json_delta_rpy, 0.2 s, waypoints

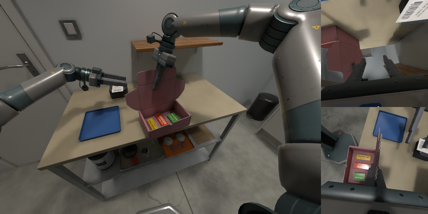R 623 -88 202, -9 33 -94, 97 24 -1, 3. L 749 68 185, 11 -94 -34, 99 11 0, 64. Base. Camera 139 -17 484, 75 -16 -65, -21 -98 0

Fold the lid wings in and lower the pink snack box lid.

{"right": {"position": {"x": 36.0, "y": 3.3, "z": -1.0}, "rotation": {"roll": 0.1, "pitch": -0.5, "yaw": -3.0}, "grip": 0.00}, "left": {"position": {"x": -0.1, "y": 0.1, "z": -0.5}, "rotation": {"roll": 0.0, "pitch": 0.0, "yaw": 0.1}}}
